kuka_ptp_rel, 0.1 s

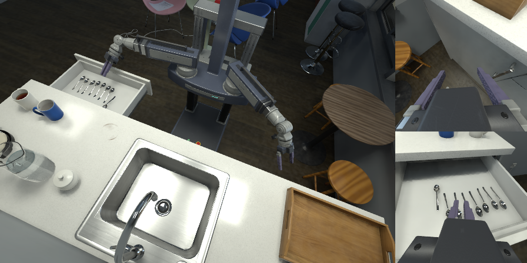R joints 81 25 17 48 -70 -73, 293 -664 132, 74 -24 -63, -30 -95 0, 12. L joints 50 4 16 0 -50 0, 418 609 99, 41 49 -77, 77 -64 0, 80. Torso joints 560. Camera 962 173 1043, -49 -10 -86, -36 93 10

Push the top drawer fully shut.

R: PTP_REL {A1 2.52, A2 -2.1, A3 -2.1, A4 0.50, A5 0.82, A6 0.22}
R: GRIP(9.0)
